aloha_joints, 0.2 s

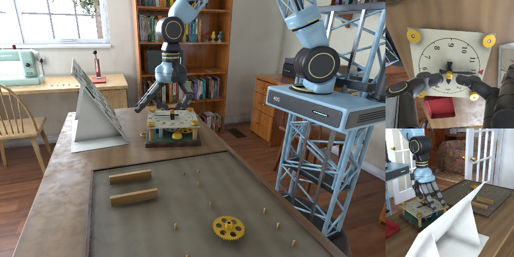R joints 33 25 20 117 -13 41 14, 583 -163 112, -1 0 -100, 94 -33 -1, 24, tips 0 -25 158, 30 123 158, 0 23 160, -30 123 158. Torso joints 475. Base. Camera 912 663 396, -42 -83 -38, -89 45 2
[0.582, 0.441, 0.345, 2.049, -0.226, 0.708, 0.245, 0.16, 0.000, -0.025, 0.158, 0.030, 0.123, 0.158, 0.000, 0.023, 0.160, -0.030, 0.123, 0.158, 0.475, 0.000, 0.000, 0.000]

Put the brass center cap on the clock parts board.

[0.576, 0.453, 0.337, 2.057, -0.233, 0.686, 0.252, 0.15, 0.000, -0.025, 0.158, 0.030, 0.125, 0.158, 0.000, 0.022, 0.160, -0.030, 0.125, 0.158, 0.475, 0.000, 0.000, 0.000]
